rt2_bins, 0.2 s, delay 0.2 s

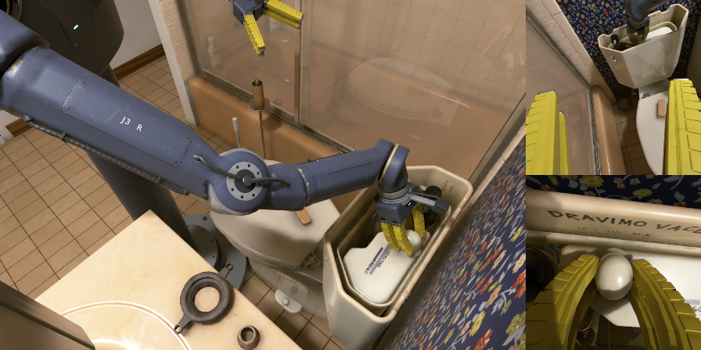R 761 -196 238, 37 -29 -88, -62 -78 0, 33. L 448 240 536, 68 -59 -43, -71 -67 -21, 110. Camera 486 -601 978, -10 63 -77, 100 7 -7

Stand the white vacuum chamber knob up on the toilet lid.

0 128 128 136 128 128 128 255 128 128 128 128 128 128 0
